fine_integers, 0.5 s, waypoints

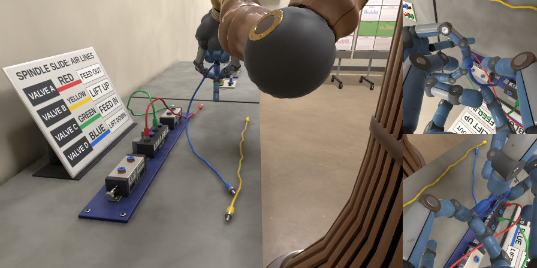R 475 -156 200, -8 76 -64, 99 11 1, 0, tips 0 -9 162, 114 0 178, 0 9 162, -113 0 178. L 474 -109 260, 17 -62 -76, -75 42 -51, 61, tips 0 40 179, 40 0 179, 0 -40 179, -42 0 179. Base. Camera 359 855 414, 15 -91 -38, -99 -16 0
47545,-15609,19999,-15905,-17827,-7504,0,0,-930,16226,11355,-19,17767,-26,914,16238,-11343,-25,17776,47432,-10858,25994,12726,-25314,10177,6056,0,4012,17908,3953,25,17880,28,-4004,17864,-4154,-19,17941,0,0,0

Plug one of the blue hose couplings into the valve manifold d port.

47536,-15526,19934,-15917,-17830,-7495,0,0,-101,15526,11524,-19,17734,-32,-478,15043,-11512,-25,17743,47351,-11325,25441,12713,-25280,10228,5159,0,3414,17909,3453,25,17880,28,-3604,17864,-3450,6,17877,15,-9,-1
